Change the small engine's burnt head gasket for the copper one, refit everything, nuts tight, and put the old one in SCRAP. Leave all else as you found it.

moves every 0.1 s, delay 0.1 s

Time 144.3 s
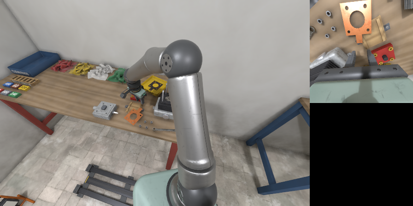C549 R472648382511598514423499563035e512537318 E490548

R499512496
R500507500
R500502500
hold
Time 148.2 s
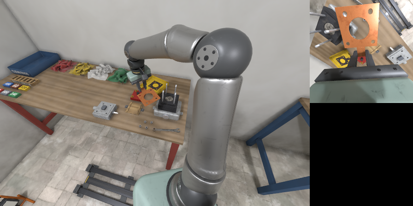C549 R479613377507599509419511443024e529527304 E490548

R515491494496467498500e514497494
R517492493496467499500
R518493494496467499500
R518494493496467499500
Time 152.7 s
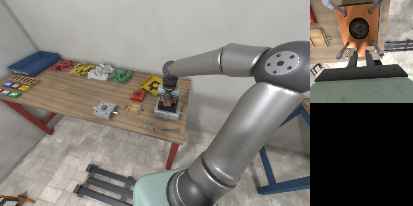C549 R514633364500600498597500475024e560531300 E490548

R500506500
R500504500
R500501500
hold
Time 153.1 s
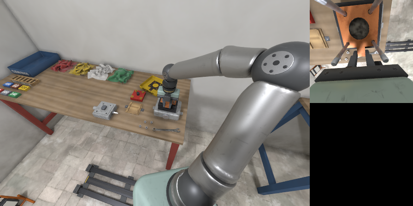C549 R514636364500600499597500475024e560532301 E490548

hold
R500500500500500500512
hold
hold
hold
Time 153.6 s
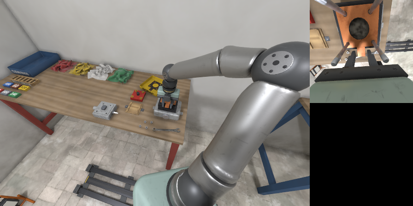C549 R514636364500600499597500475036e560532301 E490548

R500499500
R500493500
R500486500
R500479500
R500473500
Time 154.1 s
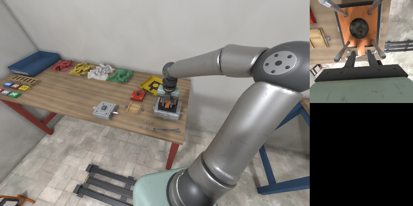C549 R514631364500600499597500475036e559530298 E490548

R500470500
R500470500
R500470500
R499471500500500500510
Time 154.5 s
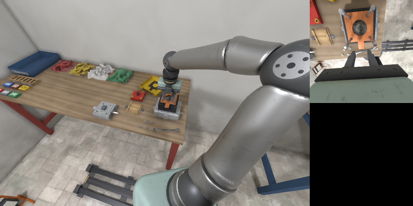C549 R514620364500600499597500475036e558527293 E490548

R491476501
R481484503
R464499505
R449512507
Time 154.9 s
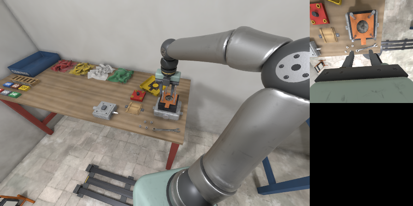C549 R508609365500600499597500475046e553526293 E490548

R441517509
R441517508
R441517507501500500500e476517540
R441518507
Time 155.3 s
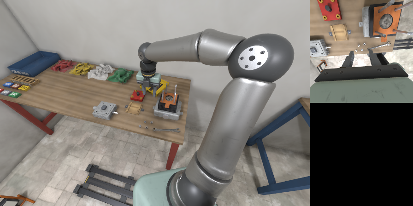C549 R486615368500600498597499475046e546531307 E490548

R441518508
R440517508
R441517508
R442518508
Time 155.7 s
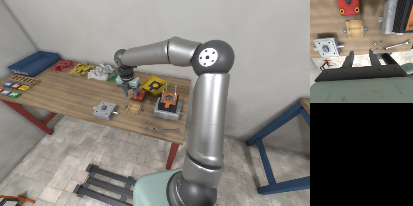C549 R459623371501600499597499474046e531540324 E490548

R441518508501500501500
R441517508
R442516508
R444517507e451536511
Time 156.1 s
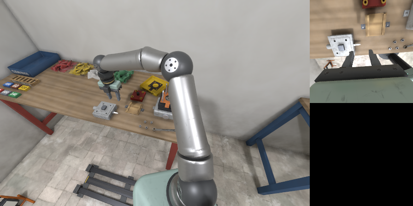C549 R433631375500600499597499474046e511553334 E490548

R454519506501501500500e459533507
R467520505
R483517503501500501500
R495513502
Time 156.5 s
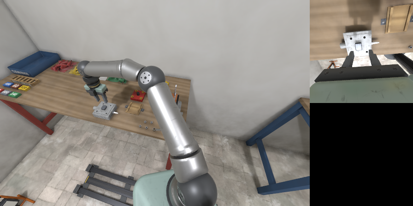C549 R412640377501600500596499473046e492567337 E490548

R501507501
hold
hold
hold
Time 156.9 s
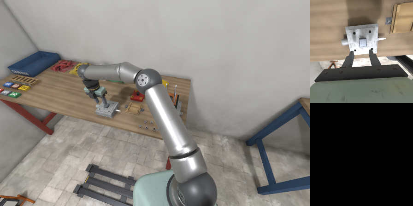C549 R411644377500600500597500474046e491569338 E490548

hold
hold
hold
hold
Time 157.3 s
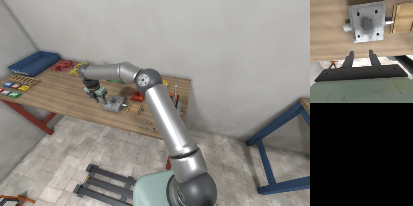C549 R411644377500600500597500474046e491569338 E490548

R500496500500503500500
R500492501500508500500
R501490502500520500500
R502491503500532500500
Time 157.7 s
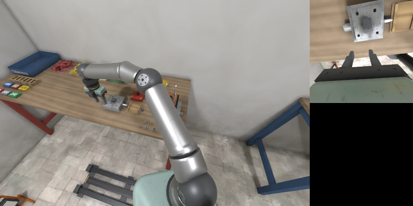C549 R411641378500600500593500464046e490567337 E490548

R504495505500541500500
R505501508500546500500
R506505510500548500500
R507505510500548500500e500500499
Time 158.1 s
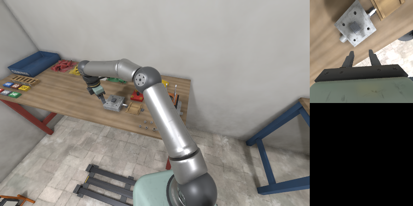C549 R413640380500600500560500420046e489565335 E490548

R507505510500548500500
R507505510500548500500
R507505510500548500500
R507505510500548500500
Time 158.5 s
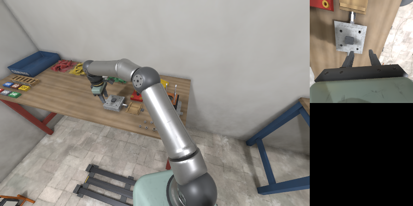C549 R416642385500600500481500402046e488565334 E490548

R507505510500548501500
R507505510500548500500
R508505510500548500500
R506506510500548500500e498502500
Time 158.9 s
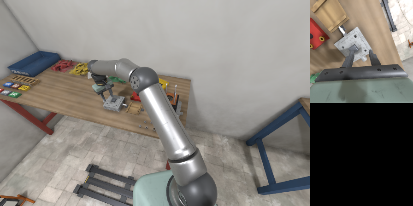C549 R419644389500600500426500433046e487565333 E490548

R506505508500547500500e498503500
R505508507500544500500
R503510504500535500500
R502512502500526500500
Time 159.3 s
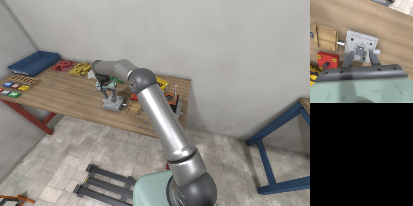C549 R422647393500600500400500505046e485566333 E490548

R500514501500515500500
R500513500500505500500
R500512500500501500500
R500511500
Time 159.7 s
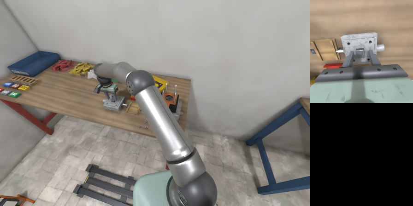C549 R422653393500600500403500524046e484568333 E490548

R500507500
hold
hold
hold
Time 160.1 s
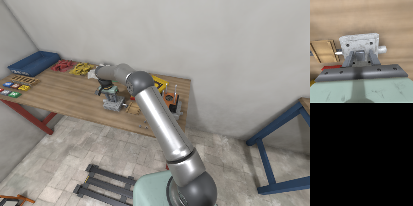C549 R422656393500600500403500524046e483569333 E490548

R500494500
R500488500
R500480501
R501478502
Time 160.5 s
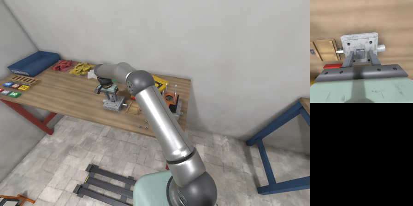C549 R422651394500600500403500524046e484567332 E490548

R503492502
R504509503
R503516503
R501514501
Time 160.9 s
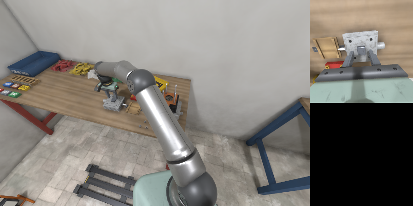C549 R423651395500600500403500524046e484567333 E490548

R500512499
R499510500
R499506500
R500502500
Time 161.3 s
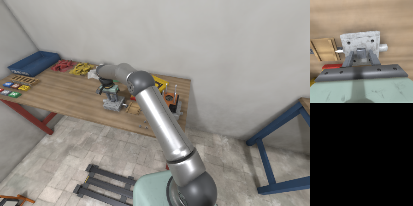C549 R423655395500600500403500524046e484569334 E490548

hold
hold
R500500500500499500460
R500500500500499500460
R500500500500500500460
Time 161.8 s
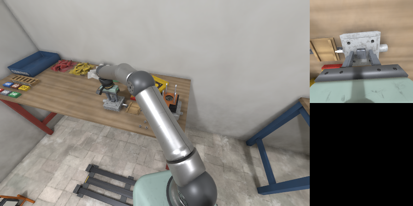C549 R423656395500600500403500523046e484569334 E490548

hold
R500500500500500500460
R500500500500500500490
R500499500500500500490
R500495500500500500490
R500490500
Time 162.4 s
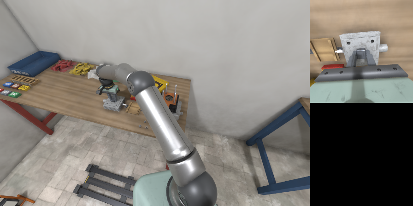C549 R423656395500600500403500524028e484569333 E490548

R500479500
R500470500
R500459500
R500452500
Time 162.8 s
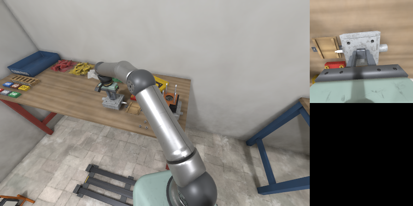C549 R424647394500600499403500524028e485565331 E490548

R504448500
R510449499
R521454497e520475492
R531460495
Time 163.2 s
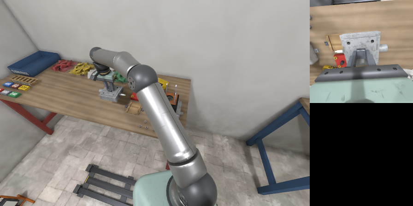C549 R426628394500600500403500524028e487559329 E490548

R541470494500501500500
R546477493
R548481493
R549482493
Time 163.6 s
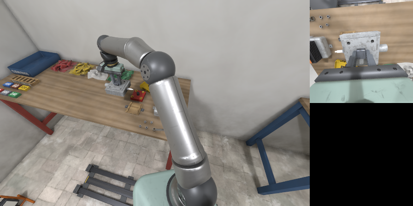C549 R445614391500600500403500524028e504542321 E490548

R548482493
R549482493
R549482493
R548482493
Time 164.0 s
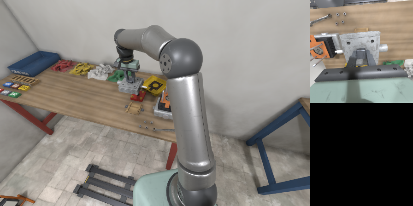C549 R464608389500600500403500524028e513534314 E490548

R548482493500501500500
R548482492
R549482492
R548482493
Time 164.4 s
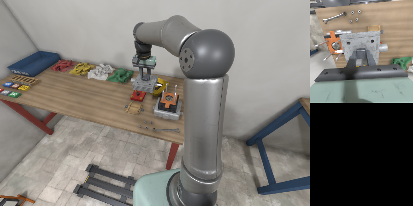C549 R486601385500600500403500525028e522527304 E490548

R549482493
R548483493
R545486493
R539492495
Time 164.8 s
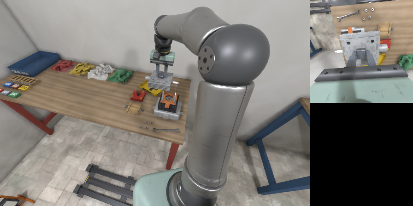C549 R510594382500600500403500525028e529523294 E490548

R523505496
R508516498500501500500
R500515500
R500508500
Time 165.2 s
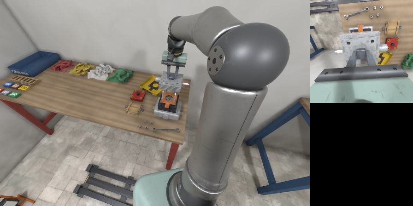C549 R519598381500600500403500526028e530522293 E490548

R500502500
hold
hold
R500497499
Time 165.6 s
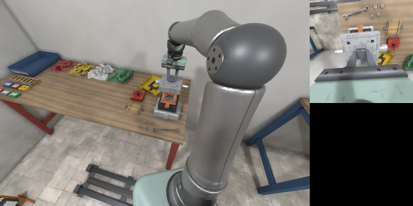C549 R519600381500600500403500526028e530523293 E490548

hold
R500498499
R499500498501500499500
R499501499
R499501499
R500502500
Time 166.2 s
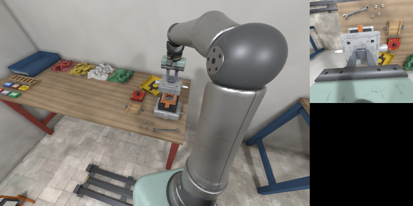C549 R518602380501600501403500526028e530522293 E490548

R500502499
R500501500
R501501500
hold
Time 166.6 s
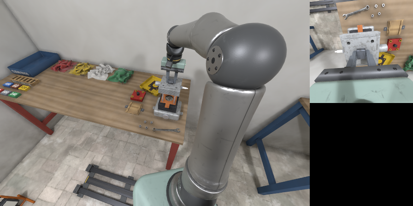C549 R518604380501600501403500526028e530523293 E490548

hold
hold
R500502500
R500507500
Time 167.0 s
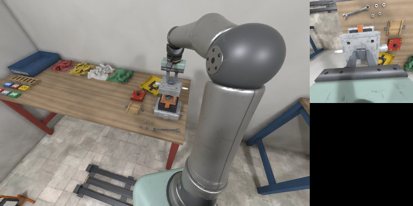C549 R519604380501600500403500526028e530523293 E490548

R500512500
R500515499
R500516499
R500516499
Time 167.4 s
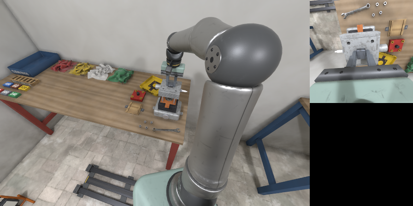C549 R518611380501600501403500526028e530523295 E490548

R500516500
R500516500
R500512500e505503507
R500509499e505502505
